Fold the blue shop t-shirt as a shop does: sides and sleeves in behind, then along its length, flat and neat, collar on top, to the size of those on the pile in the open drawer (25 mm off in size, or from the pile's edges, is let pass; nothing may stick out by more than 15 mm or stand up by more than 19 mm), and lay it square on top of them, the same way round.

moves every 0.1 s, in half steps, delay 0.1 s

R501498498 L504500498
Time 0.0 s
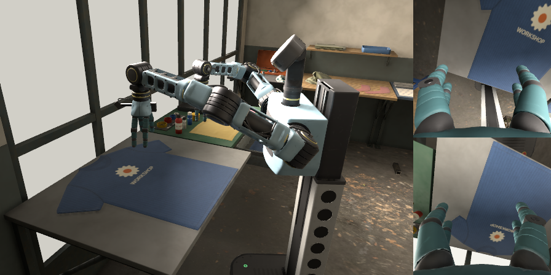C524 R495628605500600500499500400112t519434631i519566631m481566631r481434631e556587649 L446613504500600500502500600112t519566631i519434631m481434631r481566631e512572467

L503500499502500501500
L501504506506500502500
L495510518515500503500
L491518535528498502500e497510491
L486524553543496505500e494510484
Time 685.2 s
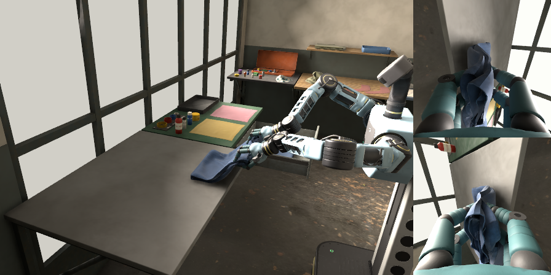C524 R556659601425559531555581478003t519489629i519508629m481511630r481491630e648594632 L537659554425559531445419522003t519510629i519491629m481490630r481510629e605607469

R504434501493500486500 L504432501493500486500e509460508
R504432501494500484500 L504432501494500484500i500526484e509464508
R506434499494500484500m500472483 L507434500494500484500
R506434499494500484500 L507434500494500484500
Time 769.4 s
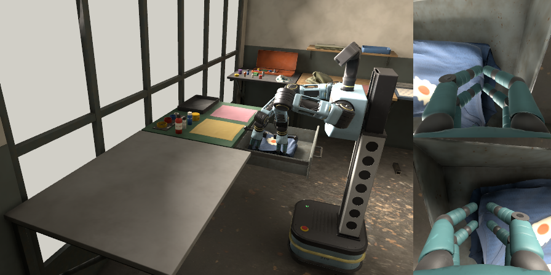C524 R579712697495597525540479589019t519482631i519517631m481518631r481482631e636633731 L618712682516597520465524409000t518508629i519493629m481492629r481508629e595610614

R503508499
R503508499
R503506499
R503506499
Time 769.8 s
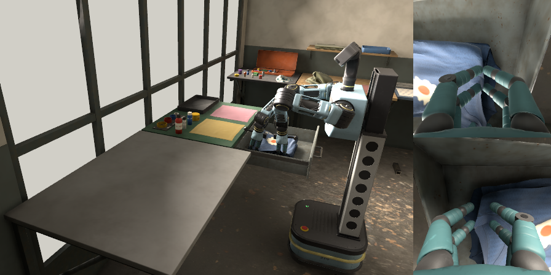C524 R580714697495597524540480590026t519479631i519521631m481521631r481479631e636634732 L618712682516597520465524409000t518508629i519493629m481492629r481508629e595610614

hold
R502504501
hold
hold
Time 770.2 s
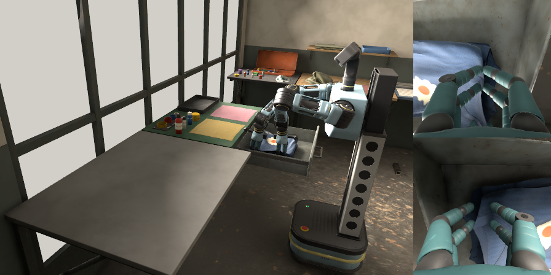C524 R580715697495597524540480590026t519479631i519521631m481521631r481479631e636634731 L618712682516597520465524409000t518508629i519493629m481492629r481508629e595610614

R501498498
hold
hold
hold
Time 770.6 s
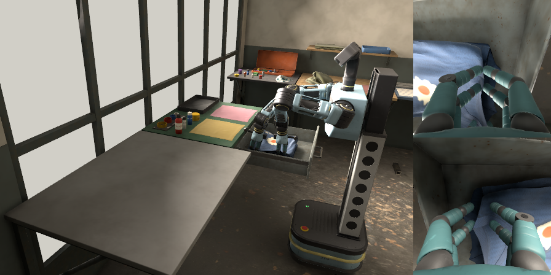C524 R580715697495597524540480590026t519479631i519521631m481521631r481479631e636634731 L618712682516597520465524409000t518508629i519493629m481492629r481508629e595610614

R503502499
R503506499
R503508499
R503508499
Rt500504499i500493498m500493498r500507498
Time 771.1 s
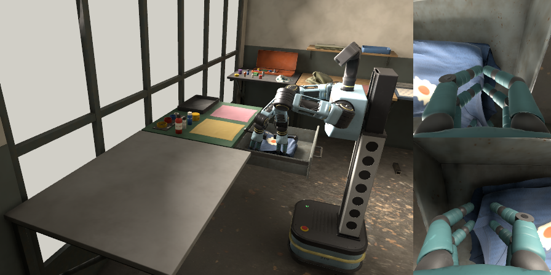C524 R580716697495597524540480590026t519479631i519521631m481521631r481479631e636635731 L618712682516597520465524409000t518508629i519493629m481492629r481508629e595610614

R505502503t500504500i500496500m500496500r500504500
R506498506t500504500i500496500m500497500
R504498508t500502499i500496499m500496499r500504499
R504496508t500503501i500497501m500497501r500503501
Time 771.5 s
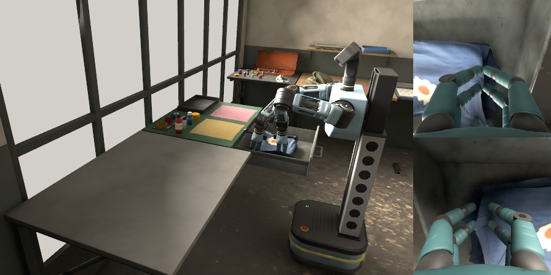C524 R580716698495597524540480590017t519483631i519516631m481517630r481483631e637635732 L618712682516597520465524409000t518508629i519493629m481492629r481508629e595610614

R506496506t500502500i500496499m500496499r500504499
R506496506t500507498i500489496m500490496r500511496
R504498508t500505500i500496500m500496500r500504500
R504498508t500503501i500499502m500499502
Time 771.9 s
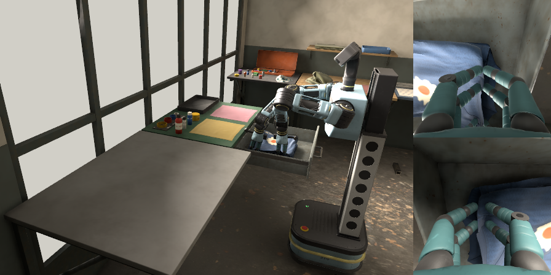C524 R581716699495597524540480590004t519488630i519509629m481510629r481490629e637634733 L618712682516597520465524409000t518508629i519493629m481492629r481508629e595610614

R503498507t500502501i500501502m500500502r500500502
Rt500504500i500498501m500497501r500503501
Rt500505500i500496500m500496500
Rt500504500i500496500m500495500r500505500
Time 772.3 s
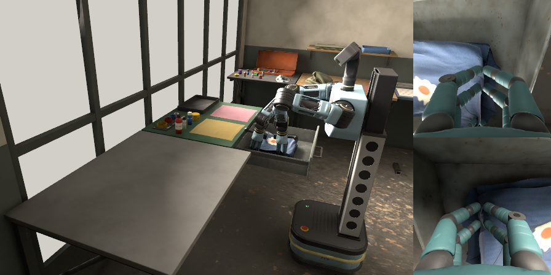C524 R581716700495597524540480590000t519492631i519508631m481510631r481491631e637634734 L618712682516597520465524409000t518508629i519493629m481492629r481508629e595610614

R503498499t500504500i500496500m500494499r500506499
Rt500505500i500495500m500493499r500506499
Rt500506500i500494500m500492499r500507499
Ri500493499m500497499r500503499
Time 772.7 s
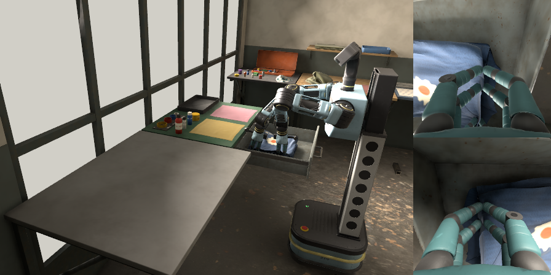C524 R581716700495597524540480590000t519495632i519508632m481509633r481491632e637634734 L618712682516597520465524409000t518508629i519493629m481492629r481508629e595610614

Rt500508496i500487494m500487494r500513494
Rt500515492i500478488m500477488r500523488
Rt500519489i500471482m500470483r500529483
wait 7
R501498498
hold
R499496497
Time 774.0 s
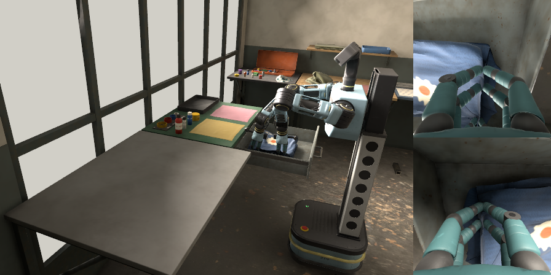C524 R581716700495597524540480590000t519497632i519506633m481508633r481492632e637634734 L618712682516597520465524409000t518508629i519493629m481492629r481508629e595610614

R499494494
R499492494
R499492494
R499492494499498502500
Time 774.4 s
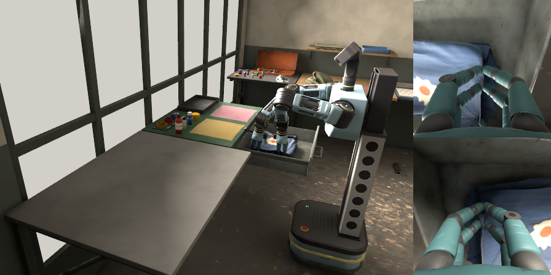C524 R581715699495597524540480590000t519497632i519506633m481508633r481492632e637634733 L618712682516597520465524409000t518508629i519493629m481492629r481508629e595610614

R498492492
R498492492497498501500
R498492492
R500492493497500501500
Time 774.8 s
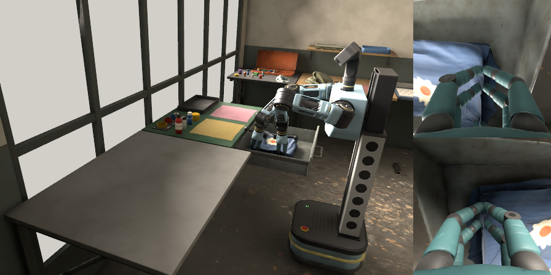C524 R580714698495597523539481590000t519497632i519506633m481508633r481492632e637633733 L618712682516597520465524409000t518508629i519493629m481492629r481508629e595610614

R499494494
R499494494
R499494494
R499494494
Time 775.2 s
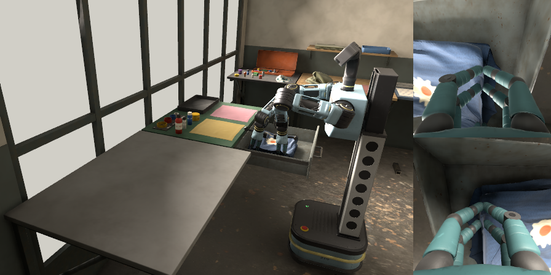C524 R580713697494597522539481590000t519497632i519506633m481508633r481492632e637633733 L618712682516597520465524409000t518508629i519493629m481492629r481508629e595610614

R501494496499500502500
hold
hold
R501498498
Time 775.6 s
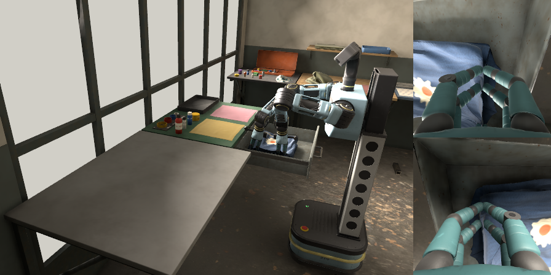C524 R579712696494597522539482590000t519497632i519506633m481508633r481492632e637633733 L618712682516597520465524409000t518508629i519493629m481492629r481508629e595610614

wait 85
L501500498
L502500497497500501500
R501498498497500501500
R499498497 L502500494496500502500
L502500494496500502500
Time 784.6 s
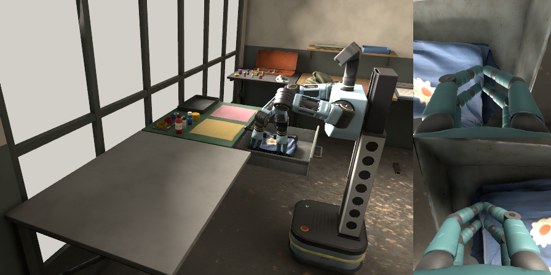C524 R579712696494597521539483590000t519497632i519506633m481508633r481492632e637633733 L618712681516597519465523409000t518508629i519493629m481492629r481508629e595610614

L502500494495500504500
R499498497497500501500 L502500494
L502500494496502502500
L502500494494502501500
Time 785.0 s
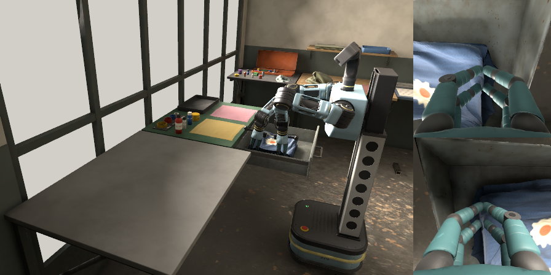C524 R579712696494598520539484591000t519497632i519506633m481508633r481492632e637633733 L618712680514598517465521409000t518508629i519493629m481492629r481508629e596609615

L502500494493502503500
R499498497499500502500 L502500494
L502500494495500504500
R499498497497500501500 L502500494496500502500
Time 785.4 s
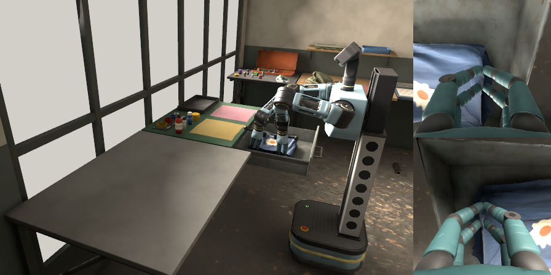C524 R579712696493598520539485591000t519497632i519506633m481508633r481492632e637633733 L618712679513598514464518408000t518508629i519493629m481492629r481508629e596609616

L502500494496500502500
R501500498497500501500 L502500494496500502500
hold
R501498498 L502500497497500501500
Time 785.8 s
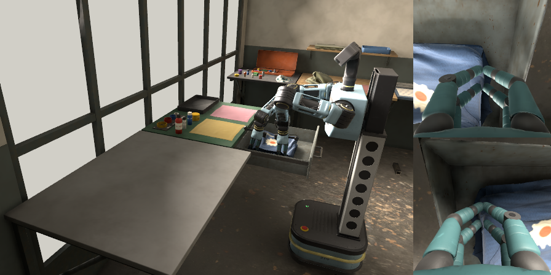C524 R579712695493598518539486591000t519497632i519506633m481508633r481492632e637633733 L618712678512599512464515408000t518508629i519493629m481492629r481508629e596608616

hold
hold
hold
hold
hold
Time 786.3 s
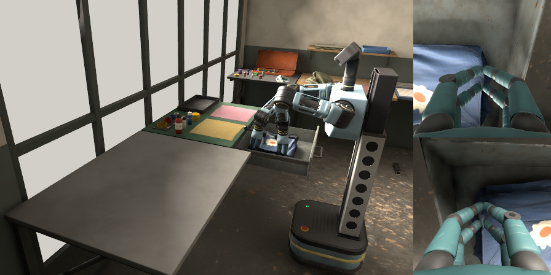C524 R578712695493598518539486591000t519497632i519506633m481508633r481492632e637633733 L618712678512599511464514408000t518508629i519493629m481492629r481508629e596608617

hold
hold
hold
hold
R500500500
hold
hold
Rm500471483
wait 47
Rt500516491i500475485m500474485r500526485 L501500498499500502500t500491496i500515492m500516492r500484492
R504500501499500502500t500507495i500486492m500485492r500515492 L502500501t500497499i500506497m500506497r500493497
R505502503t500494498i500502497m500500497r500499497 L503502502t500504501i500495501m500496501r500503501
R506502506t500495499i500502498m500501498r500499498 L504504505t500507502i500491502m500492502r500507502
R506502506t500490500i500509499m500508498r500492499 L504504508t500508502i500490502m500492502r500508502
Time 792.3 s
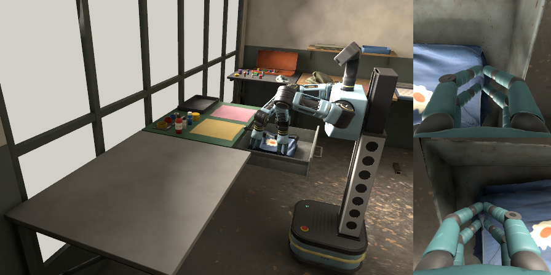C524 R579712695492598518539487591000t519493630i519507631m481509632r481491631e637633734 L618713678511599510464514408003t518510629i519492629m481490629r481509630e596608617

R506502506t500493501i500507501 L504502508t500507502i500492502m500492502r500508502
R504500508t500492500i500509500m500509500r500491500 L504500508t500504501m500495501r500505501
R504500508t500494500i500507500 L504498508t500503500i500496500m500496500r500505500
R504498508t500495500m500504501r500496500 L506498506i500497500
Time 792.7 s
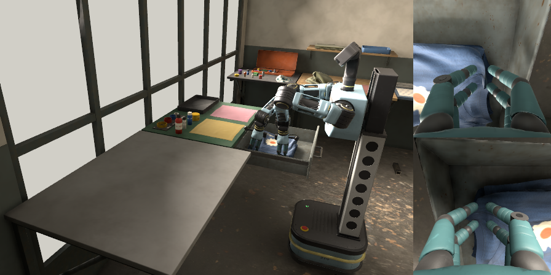C524 R579713696492598518539487591016t519484631i519516631m481517631r481483631e637633735 L619713680511599510464514408019t518518631i519483631m481482631r481517632e597609619

R504496505i500503500 L504496505
R503492502 L503492502
R503486499 L502488501
R501482498 L501482498
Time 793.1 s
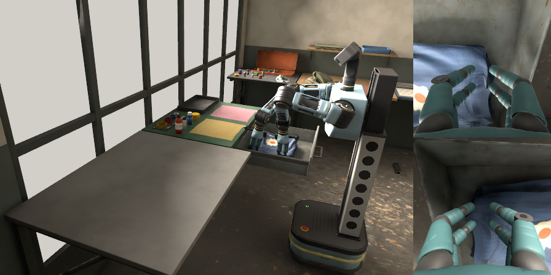C524 R579712697492598518539487591024t519480631i519520631m481520631r481480631e638633736 L619712680511599510464514408023t518520631i519480631m481480631r481520631e597609619

R501476498 L501478498
R501470498 L501472498
R501466498 L501466498e502480489
R502462501 L503462499e506474492
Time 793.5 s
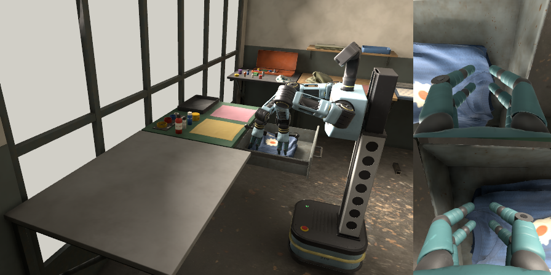C524 R579709697492598518539487591024t519480631i519520631m481520631r481480631e638630737 L619709680511599510464514408023t518520631i519480631m481480631r481520631e597606617

R503458502 L503458502e506476492
R504458508 L506458506
R506458509 L504460508
R506466509 L504466508
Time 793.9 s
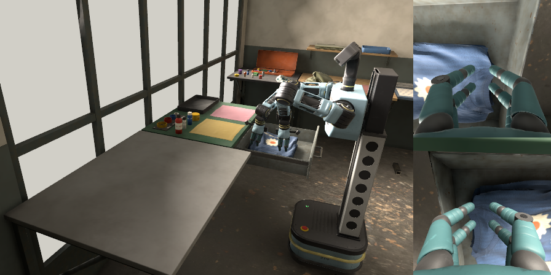C524 R580702698492598517539487591024t519480631i519520631m481520631r481480631e638627739 L619703681511599510464514408023t518520631i519480631m481480631r481520631e598602616

R504470508 L504472508
L504482505
hold
hold
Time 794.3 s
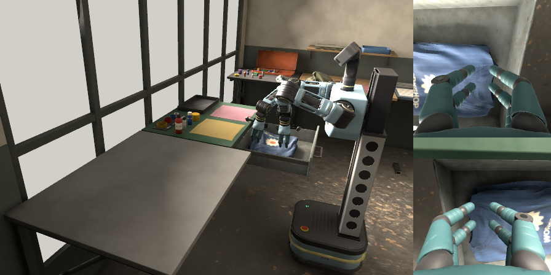C524 R580698699492598517539487591024t519480631i519520631m481520631r481480631e639625740 L620699682511599510464514408023t518520631i519480631m481480631r481520631e598601615

hold
hold
B500497500
B500487500
B499474500
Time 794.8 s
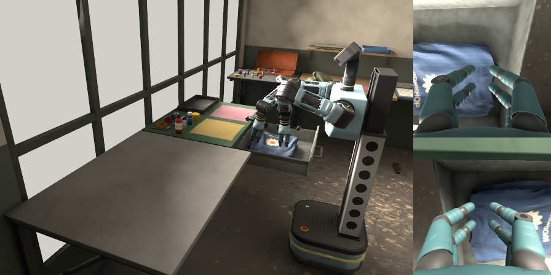C524 R580698699493598518539486591024t519480631i519520631m481520631r481480631e640625742 L620698683511599510464514408023t518520631i519480631m481480631r481520631e599601617

B498460500
B498449500
B498442500
B498439500
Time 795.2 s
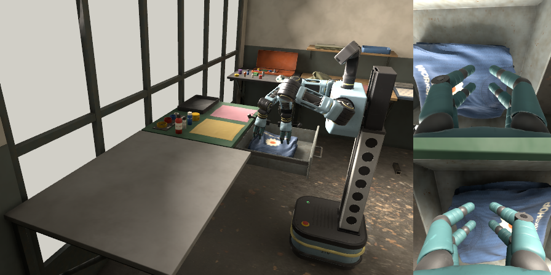C524 R587698717492598518539487591024t519480631i519520631m481520631r481480631e647625761 L627698700511599510464514408023t518520631i519480631m481480631r481520631e607601636

B498439500
L501498498 B499442500
B499448500
B499458500
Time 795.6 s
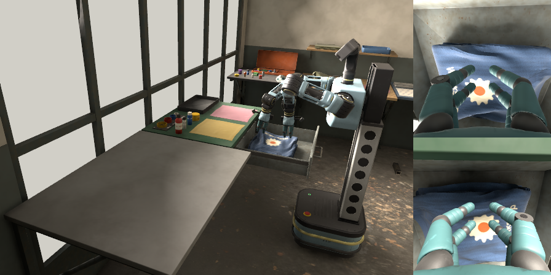C524 R597698741492598517539487591024t519480631i519520631m481520631r481480631e656625784 L637698724511599510464513408023t518520631i519480631m481480631r481520631e616601659

R501498496 B499470500
B499484500
hold
hold
